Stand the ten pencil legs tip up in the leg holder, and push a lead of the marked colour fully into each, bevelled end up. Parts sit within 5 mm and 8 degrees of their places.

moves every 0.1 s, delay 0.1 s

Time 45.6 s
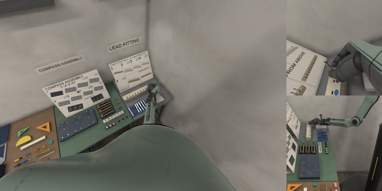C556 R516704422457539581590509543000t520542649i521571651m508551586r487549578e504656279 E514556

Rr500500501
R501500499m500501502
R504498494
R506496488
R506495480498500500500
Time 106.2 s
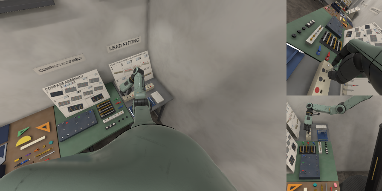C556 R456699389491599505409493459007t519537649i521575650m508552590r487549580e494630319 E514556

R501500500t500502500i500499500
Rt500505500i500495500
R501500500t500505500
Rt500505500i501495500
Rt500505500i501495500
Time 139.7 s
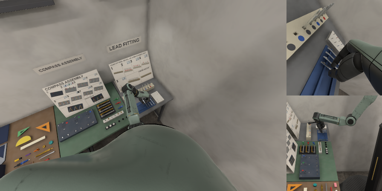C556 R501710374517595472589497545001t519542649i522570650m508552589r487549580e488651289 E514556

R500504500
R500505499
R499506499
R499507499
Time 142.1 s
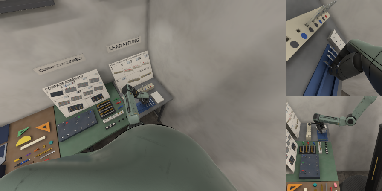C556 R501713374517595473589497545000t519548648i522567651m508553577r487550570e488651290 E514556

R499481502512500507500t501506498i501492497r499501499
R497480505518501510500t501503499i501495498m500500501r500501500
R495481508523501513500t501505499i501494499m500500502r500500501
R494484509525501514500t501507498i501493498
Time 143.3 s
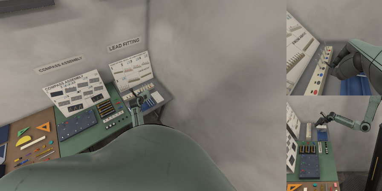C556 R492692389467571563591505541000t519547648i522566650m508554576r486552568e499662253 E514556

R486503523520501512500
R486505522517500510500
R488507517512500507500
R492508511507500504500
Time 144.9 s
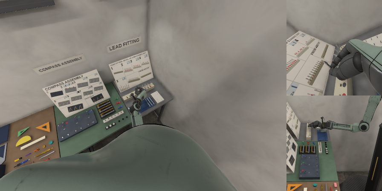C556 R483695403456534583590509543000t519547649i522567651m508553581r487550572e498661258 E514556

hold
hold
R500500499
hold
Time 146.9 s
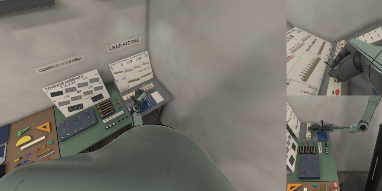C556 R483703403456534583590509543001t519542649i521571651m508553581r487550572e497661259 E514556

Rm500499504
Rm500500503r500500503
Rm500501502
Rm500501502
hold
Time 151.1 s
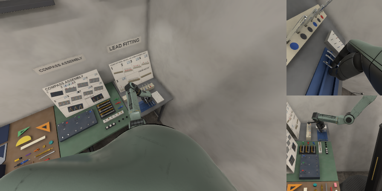C556 R506713378515595471592497539000t519546649i521569651m508553589r487549579e489649295 E514556

Rt501503498i501495498
Rt501507497i501492496m500500497r500500497
Rt501510496i502489495m500499496
Rm500500496r500500496
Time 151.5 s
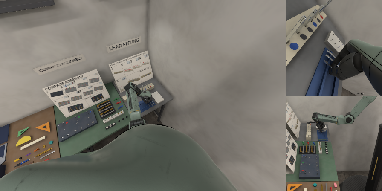C556 R506713378515595471592497539000t519548648i522568651m508553589r487549579e489649295 E514556

Rt501508498m500500496r500500497
Ri502489497m500500496r500500497
Rm500500496r500500497
Rm500500496r500501497
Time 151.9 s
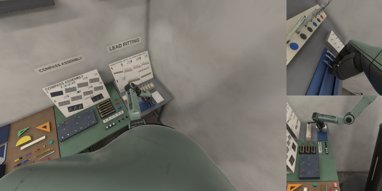C556 R506713378515595471592497539000t519549648i522568650m508552583r487549574e489649295 E514556

Rm500500496r500501497
R499501498501500501500
R500495498502500503500m500501497r500501497
R498488499506500505500
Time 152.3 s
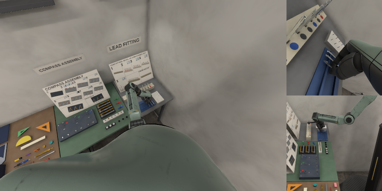C556 R506713377515595472592497539000t519549648i522568650m508553578r487550570e489649294 E514556

R495482500512500507500t501505498i501493497m500501498r500501498
R491480500519500509500t501504499i501494498m500501500
R487481502523500512500t501506498i501493498m500500501
R484483503526500513500t501508498i501492498
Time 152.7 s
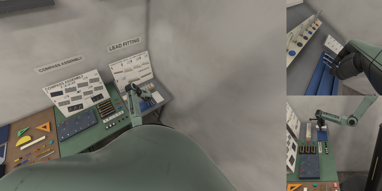C556 R503706378505599490592499539000t519547648i522567650m508554576r487551568e492654284 E514556

R483485504527500514500t501509497i501491497m500500499
R483486504527500514500i501490497m500500499
R483485504527500514500t502509497r500501500
R482486505527500514500
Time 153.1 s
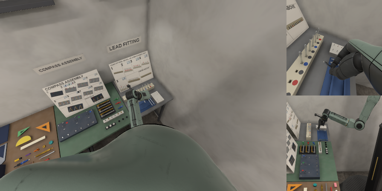C556 R495699381485595529592503539000t519548648i522567650m508554576r487551568e496660266 E514556

R482487505527500514500i502490496
R482490509528501514500
R481494515528501515500
R481499520525500514500
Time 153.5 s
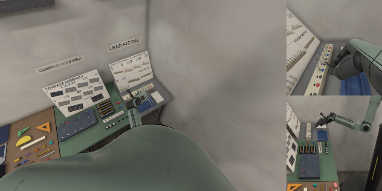C556 R487692386468571563591505540000t519548648i522567650m508554576r487552568e499662252 E514556

R483503522520500512500
R485504522517500510500
R489506517512500507500
R493508511507499504500
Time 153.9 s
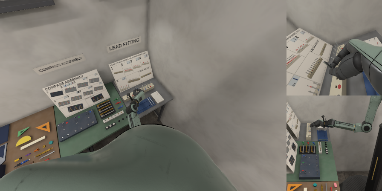C556 R479691396458541581590509542000t519548648i522567650m508554576r487552568e498662252 E514556

R496506505t502508498i501493498
R499503501t502507498
Rt501506498i500494498
Rt501503499i500496499m500500501r500499501
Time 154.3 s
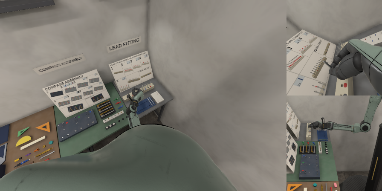C556 R477693399456534583589509544000t519548649i522567650m508554576r487552568e498662255 E514556

Rm500499503r500499502
R499501500m500499503r500499503
R499502499m500500503
R499504499
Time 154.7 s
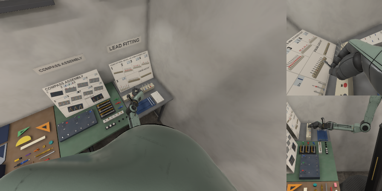C556 R476693399456534583589509544000t519547649i522568651m508553578r487551570e497662255 E514556

R499505499
R500505500
R500506500
hold
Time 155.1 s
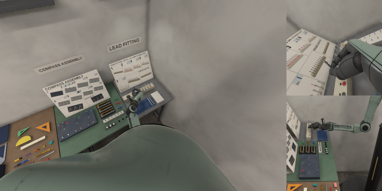C556 R476695398456534583589509544000t519547649i522568651m508553580r487551571e497662255 E514556

R500501500
hold
hold
R501500499
hold
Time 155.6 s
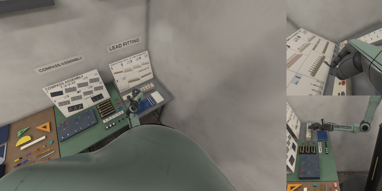C556 R476696398456534583589509544000t519547649i522568651m508553580r487551571e497662255 E514556

R501503499
R501507500
R501512501
R500514501
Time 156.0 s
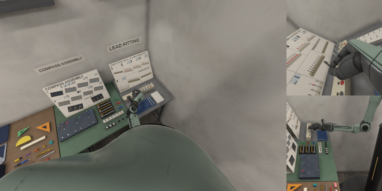C556 R477698398456534583589509544000t519547649i522568651m508553580r487551571e497662255 E514556

R500512501
R500509501t501503499i501496499r500499501
R500505501t500501500i500499500r500500501
Rt500499500i500501500r500501500
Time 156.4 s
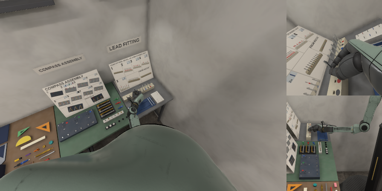C556 R477703399456534583589509544000t520547649i522568651m508553580r487550571e497661257 E514556

Rr500501499
Rt500499500i500501500
Rt500499500i500501500
Rt500497500i499503500
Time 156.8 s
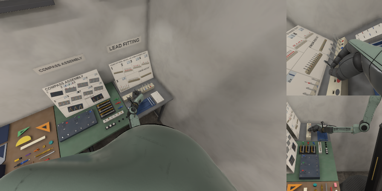C556 R477703399456534583589509544000t519546649i522569651m508553580r487551571e497661257 E514556

hold
Rt500497500i500501500m500499503r500498504
Rm500499506r500498505
Rm499499506r500499506
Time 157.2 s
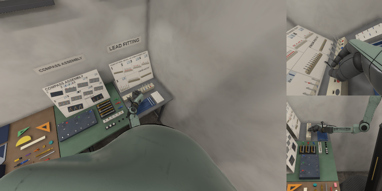C556 R477703399456534583589509544000t519543649i521571651m509553581r487550572e497661257 E514556

Rm499500505r500499505
hold
Rm500500502
Rr500500501
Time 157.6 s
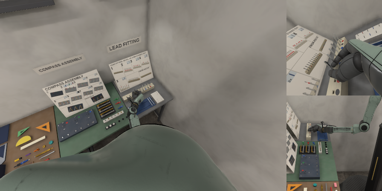C556 R477703399456534583589509544000t519542649i522571651m508552589r487548579e497661257 E514556

R501500499m500500501
R504498493
R508497487
R515496484496500498500
R520496482493500496500
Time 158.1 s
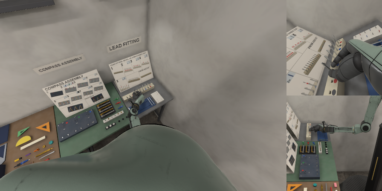C556 R479703395456536583590509544001t519542649i522571651m508552589r487548580e498662253 E514556

R522496483491500495500
R522499487488500494500
R522500490486500494500
R522500491486500493500
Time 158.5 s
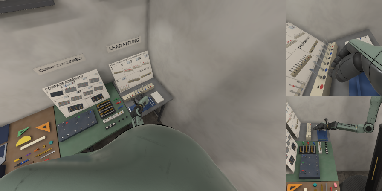C556 R489702388460552575590509542001t519542649i522571651m508552589r487548580e500662246 E514556

R524501490485500492500
R531502487480499489500
R537502485475499487500
R537505486475499488500
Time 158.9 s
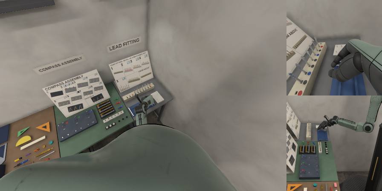C556 R502704382468575558591508540001t519542649i522571651m508552589r487548580e500662247 E514556

R532508488478500489500
R520512493486500493500
R509514497494500496500
R503510499
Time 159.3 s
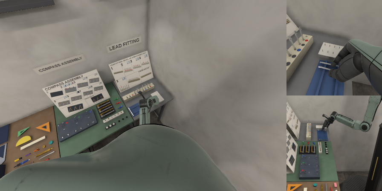C556 R514709376478591536592507539001t519542649i522571651m508552589r487548580e500662254 E514556

R501503499
hold
hold
R500502500
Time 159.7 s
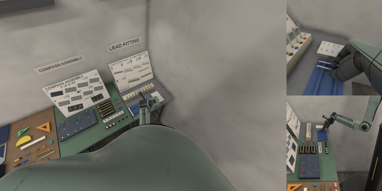C556 R514711376479591535592506539001t519542649i522571651m508552589r487548580e500662254 E514556

R499504500
R499505500
R499506499
R499507499
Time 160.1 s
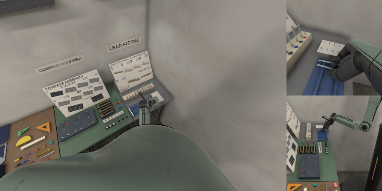C556 R514712376479591535592506539001t519542649i522571651m508552589r487548580e500662254 E514556

R499507500
R499505500
hold
Rt500504500i500496500
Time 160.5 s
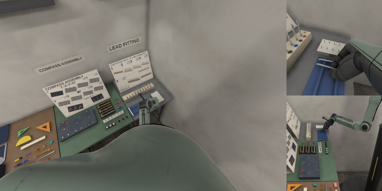C556 R514714376479591536592505539000t519542649i522570650m508552589r487548580e500662255 E514556

Rt500505500i500495500
Rt500505500i500494500
Rt500505500i501494500
Rt501503499i501495498
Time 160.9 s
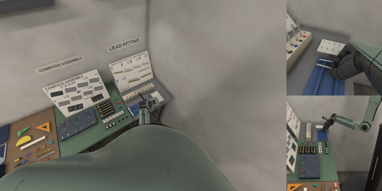C556 R514713376480591536592505539000t519545649i522567651m508552589r487548580e500662254 E514556

Rt501507497i502492496m500500497r500500497
Rt501510496i502490495m500500496r500500496
Rm500500496
Ri501491497m500500496r500500497
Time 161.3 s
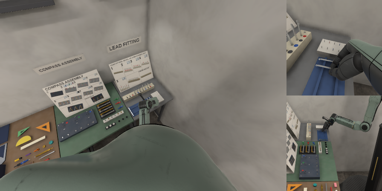C556 R514714376479591536592506539000t520546648i523565650m508552586r487549576e500662254 E514556

R500500500t501509497i501490497m500500496r500500497
R500494500
R498488500500497499500m500500496r500501497
R495484500501492497500t501506498i501493497r500501497
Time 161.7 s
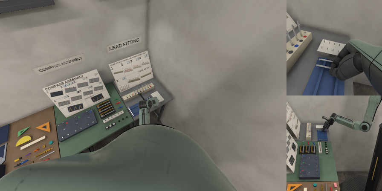C556 R513712376479591535592506540000t519547648i522566650m508552582r487549573e500662254 E514556

R491484500502485494500t501503499i501496498m500501497r500501497
R486485500503478491500m500501499r500501499
R483486501504474489500t501504499i501495499m500500501
R482487501504473489500t501506499i501494499
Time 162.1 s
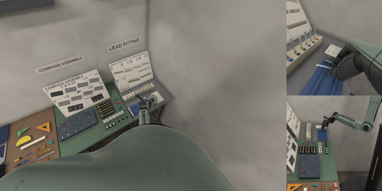C556 R509705376480593532578495562000t519546648i522566650m508553578r487550570e500662250 E514556

R482487500505472489500t501507498i501492498m501500500r500501499
R483487500505472489500t501508498i501491497m500501498r500501498
R484487500505473490500t501509497i501490496m500501497
R484490500505475491500
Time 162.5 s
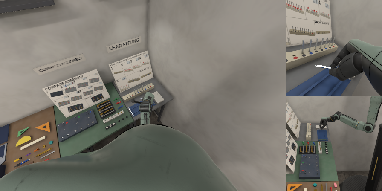C556 R501699376484594531543479588000t519546648i522566650m508554578r487551569e500662245 E514556

R485491500505476492500t502510497r500500499
R486492500506477493500m500500499
R486493499506477494500
R487495499506477494500
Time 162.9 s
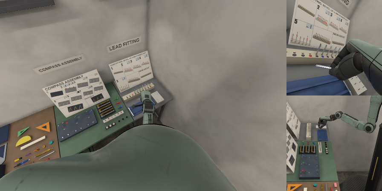C556 R494696376485593533506468595000t519547648i522566650m508554576r487551568e500662243 E514556

R488495500506477494500
R487496499506477495500
R487495499507476495500
R486495499507475495500
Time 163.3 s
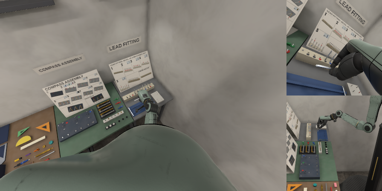C556 R488693375482592535471460587000t519547648i522566650m508554576r487551568e500662245 E514556

R485495499508473494500
R484496498510472493500
R485497498512473492500
R485498497514474492500
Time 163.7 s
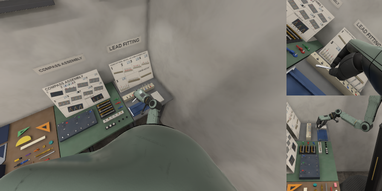C556 R482691375477588540435455562000t519547648i522566650m508554576r487551568e502662252 E514556

R485499496516475492500
R486501495518476492500
R487501496519477493500
R487502496519477493500
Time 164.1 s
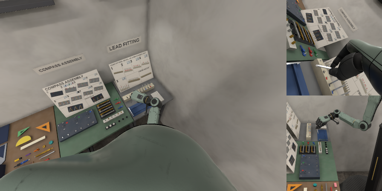C556 R475691374471579553414454521000t519547648i522566650m508554576r487551568e503662257 E514556

R488503496519478493500
R488502497520478493500
R485502504521479493500
R482503513523481493500
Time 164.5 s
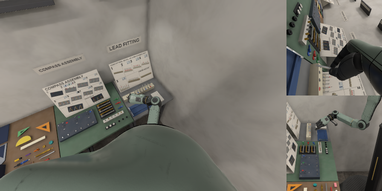C556 R469691373459565564409465478000t519547648i522566650m508554576r487551568e504661262 E514556

R480503523523485494500
R480503530522490497500
R484504526516494498500
R491506516509497499500
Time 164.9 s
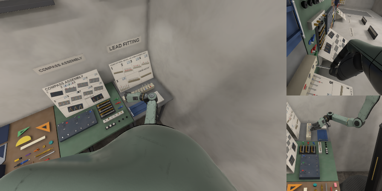C556 R460691384449544574414483451000t519547648i522566650m508554576r487551568e504658273 E514556

R496504506504499500500
R499502501t502509497i501491497
Rt502506498i501495498
Rt502504499i501496499m500500501r500500501
